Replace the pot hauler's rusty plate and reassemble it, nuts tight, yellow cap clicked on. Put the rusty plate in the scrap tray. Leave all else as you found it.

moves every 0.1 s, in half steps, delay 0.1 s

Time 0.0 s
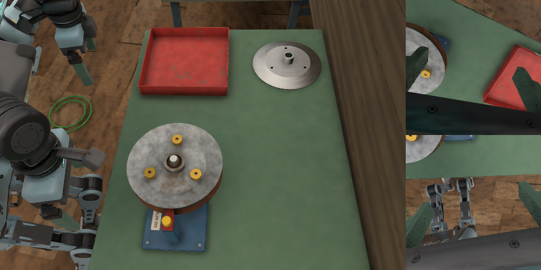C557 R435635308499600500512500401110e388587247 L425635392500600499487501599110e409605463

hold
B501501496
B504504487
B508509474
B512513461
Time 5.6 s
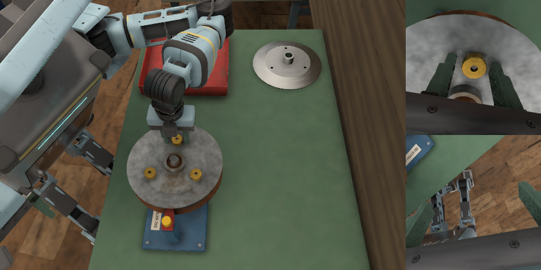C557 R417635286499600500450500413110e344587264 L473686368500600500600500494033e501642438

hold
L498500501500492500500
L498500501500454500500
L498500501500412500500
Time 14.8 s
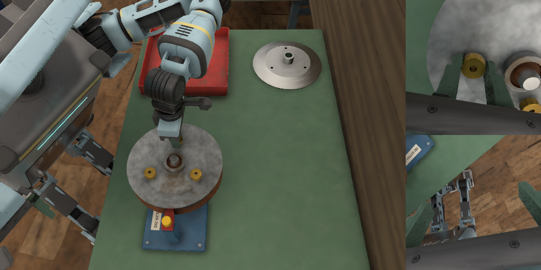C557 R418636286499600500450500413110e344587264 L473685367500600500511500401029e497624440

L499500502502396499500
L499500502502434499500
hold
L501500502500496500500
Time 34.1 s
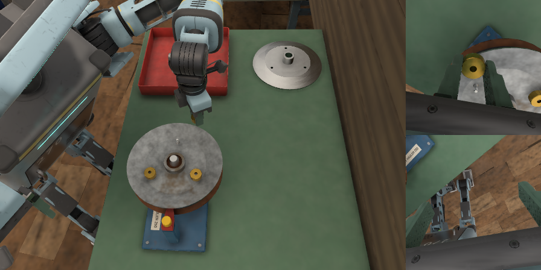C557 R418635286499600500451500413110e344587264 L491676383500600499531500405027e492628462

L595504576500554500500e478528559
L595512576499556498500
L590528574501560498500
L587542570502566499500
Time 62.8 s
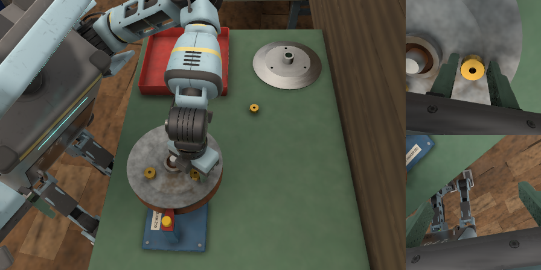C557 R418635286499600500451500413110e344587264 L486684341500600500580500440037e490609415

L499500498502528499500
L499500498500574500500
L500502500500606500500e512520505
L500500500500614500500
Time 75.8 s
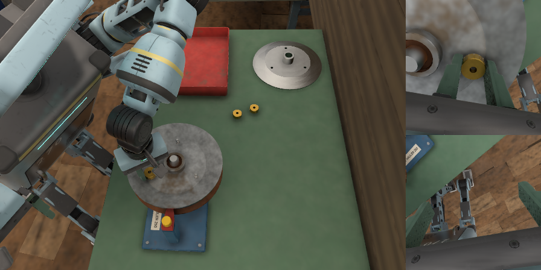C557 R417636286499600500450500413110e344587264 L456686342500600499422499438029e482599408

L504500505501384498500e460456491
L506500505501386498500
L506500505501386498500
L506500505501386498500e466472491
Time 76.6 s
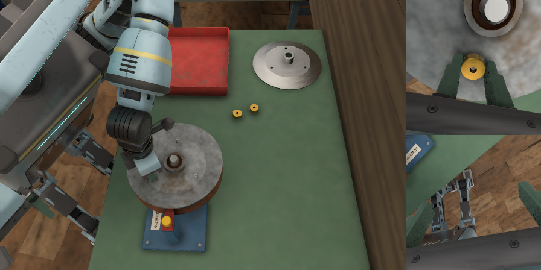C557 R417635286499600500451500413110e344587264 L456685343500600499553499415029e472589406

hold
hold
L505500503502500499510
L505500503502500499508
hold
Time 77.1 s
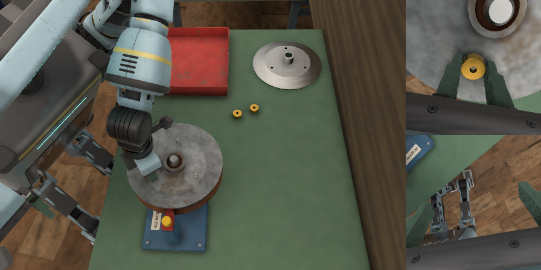C557 R417635286499600500451500413110e344587264 L456686343500600500554500416035e472589406

hold
L498500501502526499500e531528508
L496500499500570500500e580580518
L499502498500600500500e595608518
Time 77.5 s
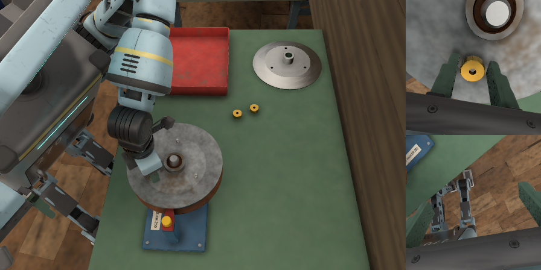C557 R417636286499600500450500413110e344587264 L456685343501600501541500409037e480597408

L504502499500610500500
L500500500500612500500
L496498499500612500500
L498500501501612502500
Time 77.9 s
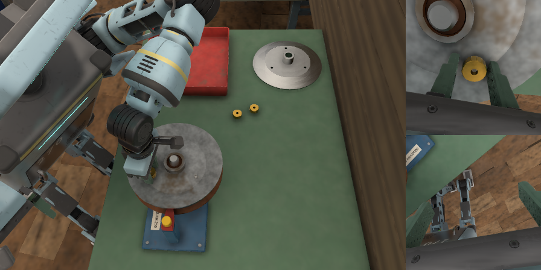C557 R417635286499600500451500413110e344587264 L456685343501600500452500413037e489610409

L502502499502614501500
L500500500500614500500e512528499
L498500499500612500500
L498500501500612500500
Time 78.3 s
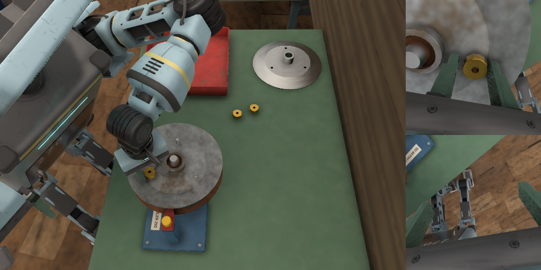C557 R418636286499600500451500413110e344587264 L456685343501600500405500468037e493617409

L500500500500612500500e510526499
L500500500501612502500
L500500500501614502500e508524500
L500500500500614500500
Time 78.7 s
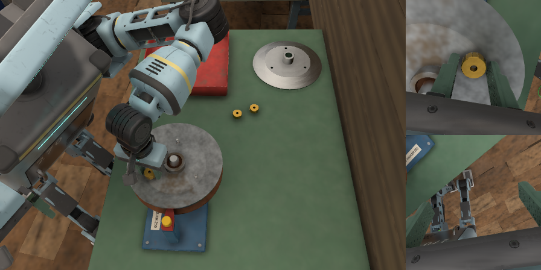C557 R418635286499600500451500413110e344587264 L456685343500600500413500550037e495623409

L499500498500612500500
L500502500502612499500e506518498
L500500500502612499500
L498500501500614500500
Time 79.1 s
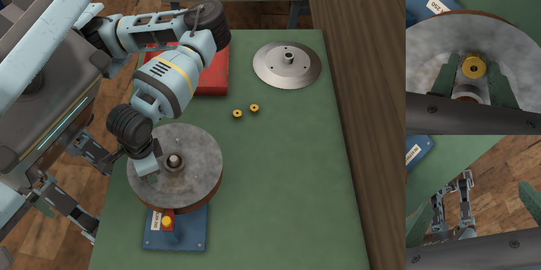C557 R418636286499600500450500413110e344587264 L457686343500600500480500598037e496628408

L500500500500614500500e506522500
L500500500500612500500
L500500500500612500500e504518499
L499502498502612501500
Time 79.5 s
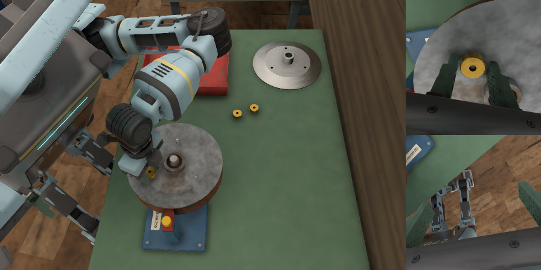C557 R418635286499600500451500413110e344587264 L456685343500600500560500580037e497632408

L500500500502612499500e500512494
L500500500500614500500
L500498500500614500500
L500500500500588500463
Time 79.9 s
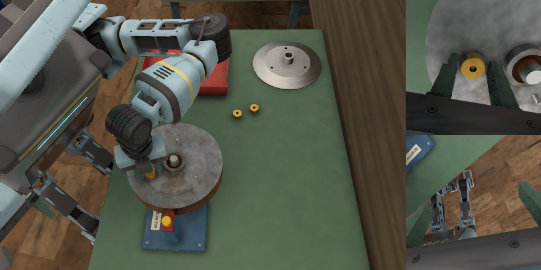C557 R417635286499600500451500413110e344587264 L456685343500600500600500508037e498636407

L500500500500542500500
hold
hold
L500500500500474500500
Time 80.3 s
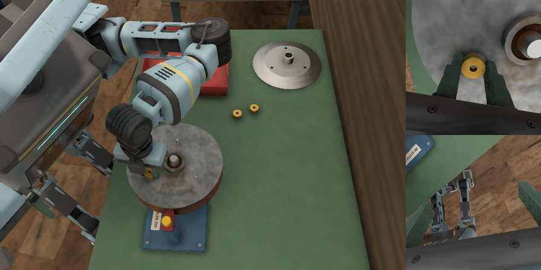C557 R417635286499600500450500413110e344587264 L456685343500600500598500479029e498637407

L500500500500430500500e500486500
L500500500500398500500
L500500500500388500500e497478503
L500500500500388500500
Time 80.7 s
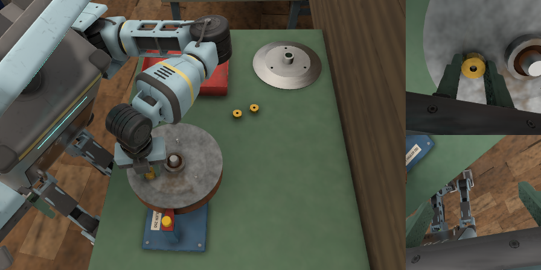C557 R418635286499600500451500413110e344587264 L456685343500600500594500533029e497634408

L501500502500388500500
L501500502500386500500e497480505
L500502500500386500500
L500502500500388500500e494476502
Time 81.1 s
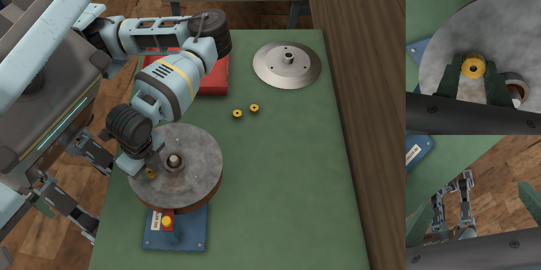C557 R417635286499600500451500413110e344587264 L456685343500600500528500596029e497630408

L500502500499388498500
L501502502499386498500
L502502501500386500500e495478506
L502502501500388500500
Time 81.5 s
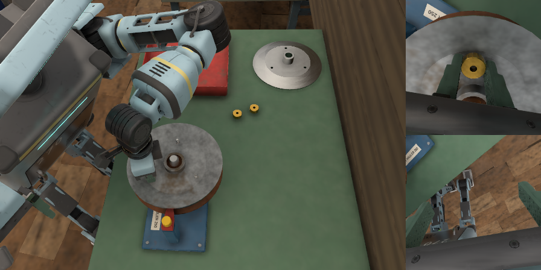C557 R417635286499600500450500413110e344587264 L456685343500600500455500590029e495625409

L502502501499388498500
L502502501499386498500e490472501
L502502501499386498500
L502502501499388498500
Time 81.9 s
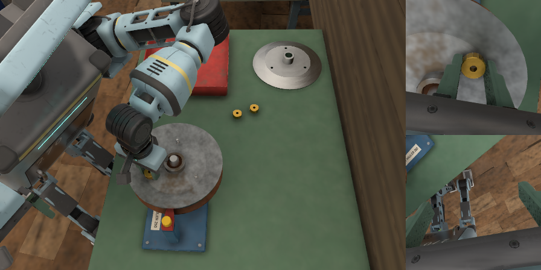C557 R417636286499600500450500413110e344587264 L456685343500600500403500526029e494620409

L502502501499388498500e487470500
L502502501499386498500
L502502501501386498500
L502502501501388498500e485468498
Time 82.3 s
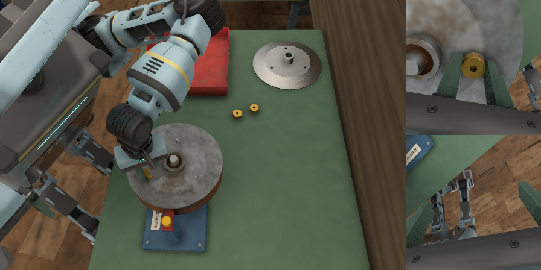C557 R417635286499600500451500413110e344587264 L456685343500600499417499445029e491614409

L502502501501388498500
L505502503501388498500
L505502503501386498500e478466496
L505502503501386498500
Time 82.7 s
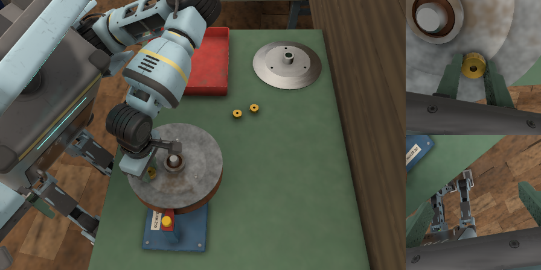C557 R417635286499600500450500413110e344587264 L456685343500600499485499401029e488607409

L505502503501388498500
L505502503501412498500
L505502503502456499500e486482496
hold
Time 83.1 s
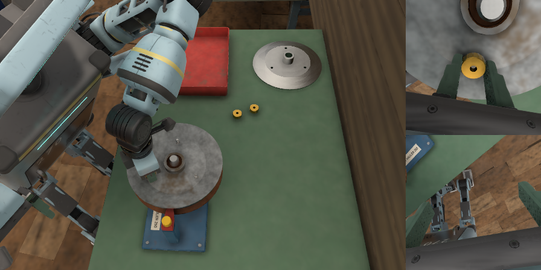C557 R417635286499600500450500413110e344587264 L456685343500600499553499415029e484602409

hold
hold
L505502503501500498510
L505502503501502498508
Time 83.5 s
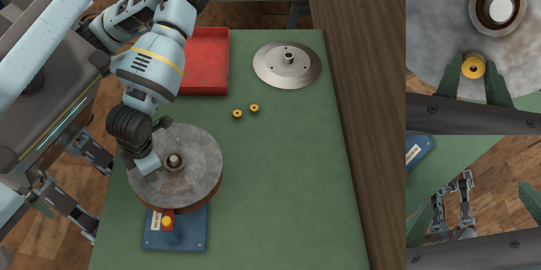C557 R417635286499600500451500413110e344587264 L456685343500600499555499416033e484601409

L502502501502502499500
L500500500
L498498499500526500500e515520502
L498498499500570500500e533546505
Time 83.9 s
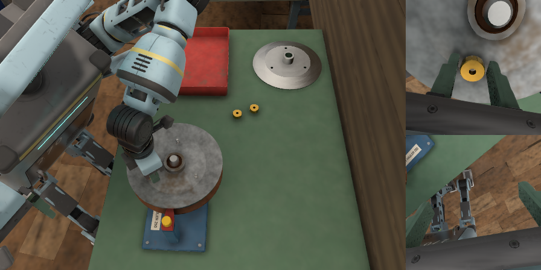C557 R417635286499600500451500413110e344587264 L456685343501600500548500412037e485603409

L500502500501602502500
L502502499501612502500
L500500500500612500500
L498500501500612500500e513526500
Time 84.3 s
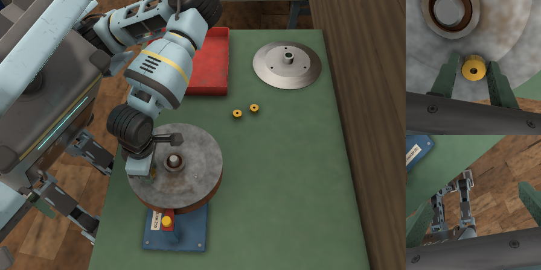C557 R418635286499600500451500413110e344587264 L457685343500600500471500404037e491613409

L498500501500614500500
L499500498500614500500
L500500500500612500500
L500500500500612500500e508522498
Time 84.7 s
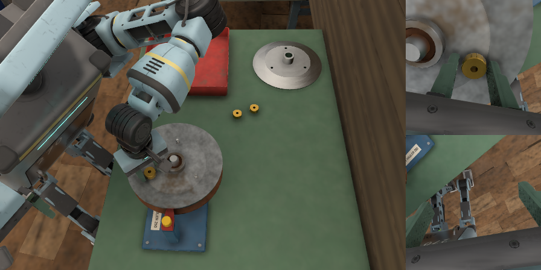C557 R418635286499600500451500413110e344587264 L456685343501600500409500459037e493619409

L500500500500612500500
L499500498500612500500
L500500500502612499500
L500500500502614501500e506518498
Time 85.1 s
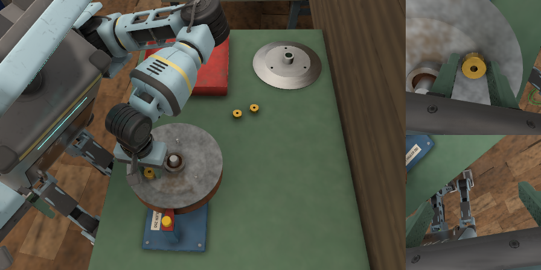C557 R418635286499600500450500413110e344587264 L456685343501600500408501540037e495624409

L500500500501614502500
L500500500500612500500
L500502500500612500500
L500500500500612500500e503518497
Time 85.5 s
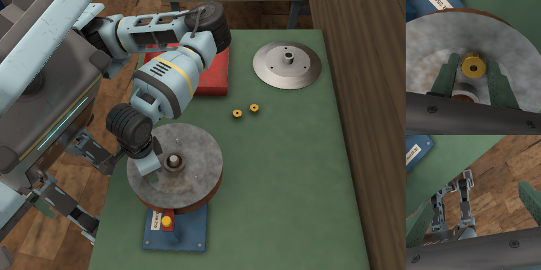C557 R417635286499600500451500413110e344587264 L456685343500600500470500595037e497629408

L500500500500612500500
L498500501502610499500
L500500500502608501500e499502496
L499500498500610500500
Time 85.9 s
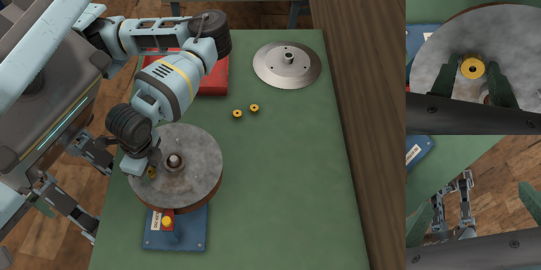C557 R418636286499600500450500413110e344587264 L456685343500600500549500587037e497632408

L500500500500612500500
L500500500500614500500e504518499
L500500500500614500500
L500500500502612499500
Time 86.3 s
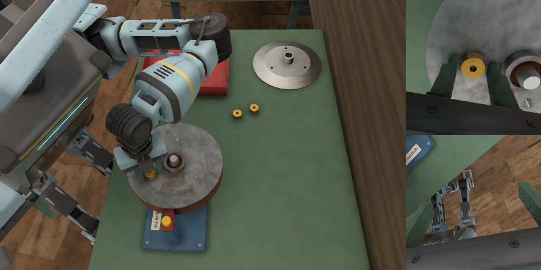C557 R418635286499600500451500413110e344587264 L456685343500600499598500520037e498635408

L500502500502590499463e501510496
L500500500500548500500
hold
hold
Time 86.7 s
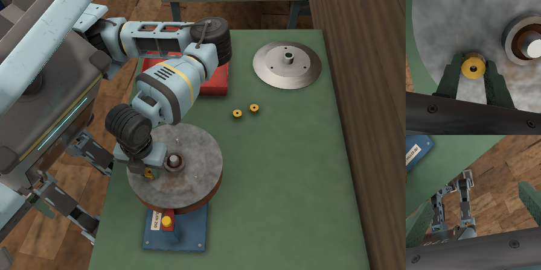C557 R417635286499600500450500413110e344587264 L456685343500600500598500478029e498637407

L500500500500478500500
L501500502500434500500
L501500502500400500500e496482501
L501500502500388500500
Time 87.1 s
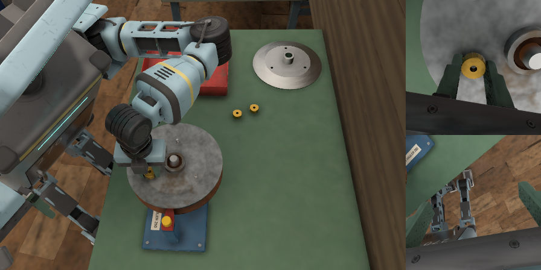C557 R418636286499600500450500413110e344587264 L456685343500600500598500520029e498635407

L501500502500386500500
L501500502500386500500e497480503
L501500502500386500500
L501500502499388498500
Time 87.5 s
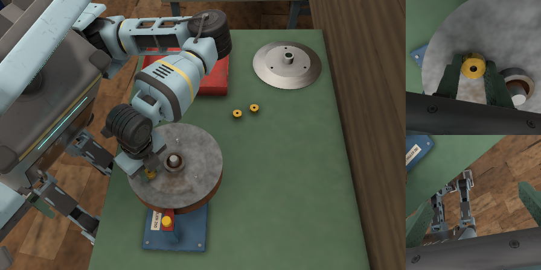C557 R417635286499600500451500413110e344587264 L456685343500600500549500587029e497631408

L501500502499388498500e495476504
L500500500500388500500
L500500500500386500500
L500500500499386498500e492472500
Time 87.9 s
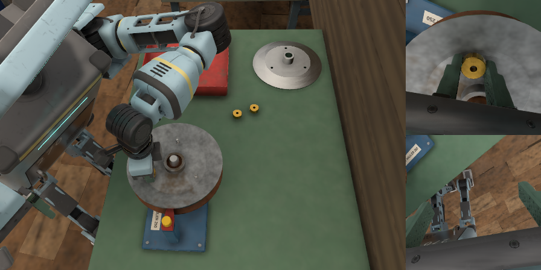C557 R417635286499600500451500413110e344587264 L456685343500600500467500595029e496627409

L500500500499388498500
L500500500499388498500
L502500499499386498500e492474502
L502500499499386498500
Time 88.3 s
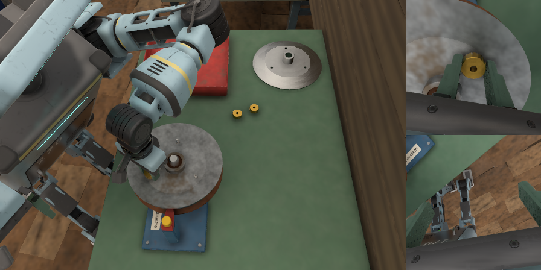C557 R418635286499600500451500413110e344587264 L456685343500600500408500538029e494621409

L502500501499388498500
L502500501499388498500e488472501
L502500501499386498500
L502500501501386498500e483464499
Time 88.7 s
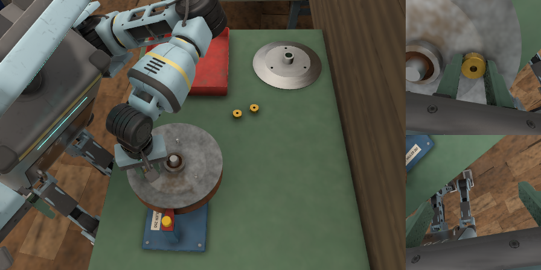C557 R417636286499600500450500413110e344587264 L456685343499600500410499456029e492616410

L504500501501388498500
L504500501501388498500
L504500501501386498500
L505500503501386498500e478464496
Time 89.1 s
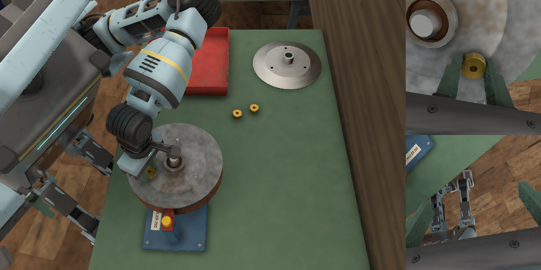C557 R417635286499600500450500413110e344587264 L456685343499600499473499404029e489609409

L505500503501388498500
L505500503501388498500
L505500503501408498500
L505500503503452497500
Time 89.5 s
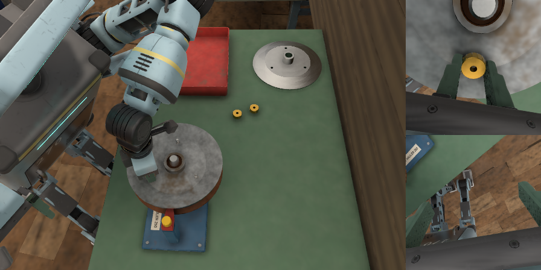C557 R417635286499600500450500413110e344587264 L456685343500600499549499413029e485603409

hold
L505500503502498499500
hold
hold
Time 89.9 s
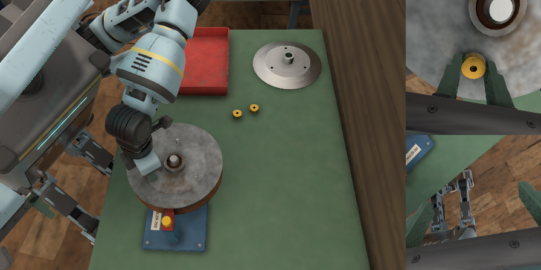C557 R417635286499600500450500413110e344587264 L456685343500600499555500416029e484602409

L505500503502502499510
L505500503502502499508
hold
hold
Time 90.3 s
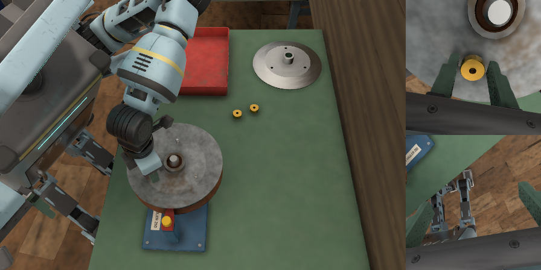C557 R418635286499600500451500413110e344587264 L457685343500600500554500416037e484602409

L498500501500522500500
L498500501500566500500e526538503
L500500500500600500500
L502502499500610500500
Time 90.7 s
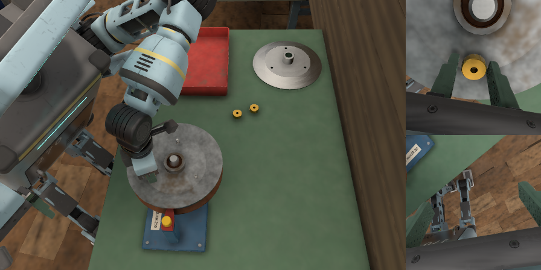C557 R418635286499600500450500413110e344587264 L456685343500600500514500401037e488608409

L499500498500612500500
L498500499500614500500
L500500500500614500500e512528499
L500500500502612499500
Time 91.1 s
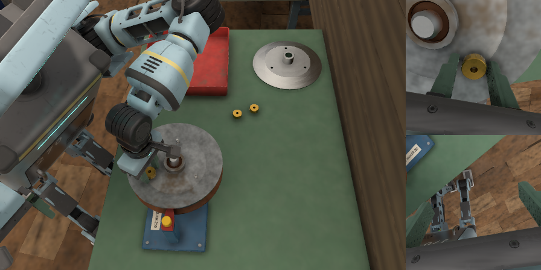C557 R417635286499600500450500413110e344587264 L456685343501600500435500424037e492615409

L500500500502612499500
L500500500501612502500e511526501
L500500500501612502500
L500500500500612500500
